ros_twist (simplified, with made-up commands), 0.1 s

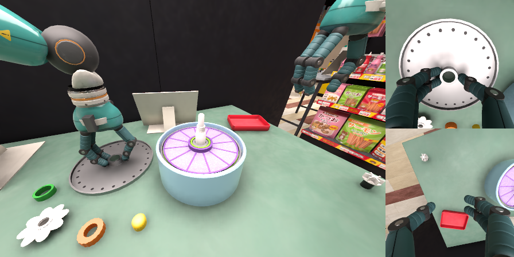R 419 -330 195, 0 0 -100, 0 100 0, 55, tips 0 -36 146, 12 35 147, -12 35 147. L 482 136 19, 0 0 -100, 0 -100 0, 31, tips 0 24 145, 12 -24 147, -12 -23 146. Base. Head -11 30. Camera 196 -17 251, 85 -16 -50, -19 -98 0

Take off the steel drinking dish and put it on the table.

right_twist: {linear: {x: 0.000, y: 0.000, z: 0.000}, angular: {x: 0.00, y: 0.00, z: 0.00}}
right_gripper: {position: 0.055}
right_thumb: {thumb_x: 0.000, thumb_y: 0.000, thumb_z: 0.000}
right_index: {index_x: 0.000, index_y: 0.000, index_z: 0.000}
right_middle: {middle_x: 0.000, middle_y: 0.000, middle_z: 0.000}
left_twist: {linear: {x: 0.000, y: 0.000, z: 0.000}, angular: {x: 0.00, y: 0.00, z: 0.00}}
left_gripper: {position: 0.041}
left_thumb: {thumb_x: 0.000, thumb_y: 0.000, thumb_z: 0.000}
left_index: {index_x: 0.000, index_y: 0.000, index_z: 0.000}
left_middle: {middle_x: 0.000, middle_y: 0.000, middle_z: 0.000}
cmd_vel: {linear: {x: 0.000, y: 0.000}, angular: {z: 0.00}}
head: {pan: 0.00, tilt: 0.00}
